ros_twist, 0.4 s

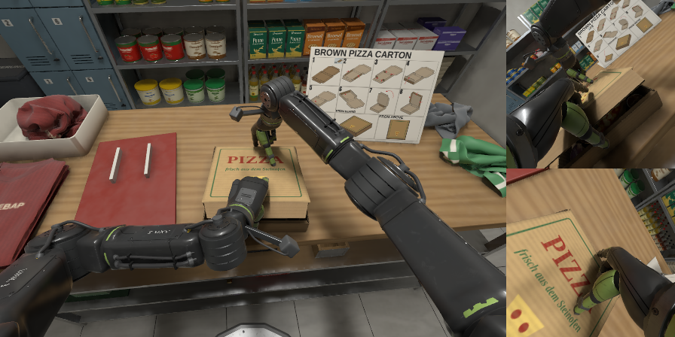R 601 -35 67, -33 -15 -93, 86 37 -37, 79, tips 15 -12 123, 12 120 117, 6 43 74, -10 40 66, -21 39 60. L 417 -17 91, 38 -12 -91, -88 24 -40, 76, tips 16 16 122, 15 -106 124, 6 -44 72, -10 -40 66, -22 -39 59. Base. Head 0 49. Camera 102 0 577, 66 0 -75, 0 -100 0

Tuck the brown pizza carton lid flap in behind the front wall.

right_twist: {linear: {x: 0.000, y: 0.000, z: 0.000}, angular: {x: 0.00, y: 0.00, z: 0.00}}
right_gripper: {position: 0.063}
right_thumb: {thumb_x: 0.000, thumb_y: 0.000, thumb_z: 0.000}
right_index: {index_x: 0.002, index_y: -0.028, index_z: 0.004}
right_middle: {middle_x: 0.000, middle_y: 0.000, middle_z: 0.000}
right_ring: {ring_x: 0.000, ring_y: 0.000, ring_z: 0.000}
right_little: {little_x: 0.000, little_y: 0.000, little_z: 0.000}
left_twist: {linear: {x: 0.004, y: -0.001, z: 0.000}, angular: {x: 0.00, y: 0.01, z: 0.00}}
left_gripper: {position: 0.060}
left_thumb: {thumb_x: -0.004, thumb_y: -0.007, thumb_z: 0.001}
left_index: {index_x: 0.000, index_y: 0.000, index_z: 0.000}
left_middle: {middle_x: 0.000, middle_y: 0.000, middle_z: 0.004}
left_ring: {ring_x: 0.000, ring_y: 0.000, ring_z: 0.000}
left_little: {little_x: 0.000, little_y: 0.000, little_z: 0.000}
cmd_vel: {linear: {x: 0.000, y: 0.000}, angular: {z: 0.000}}
head: {pan: 0.00, tilt: 0.00}
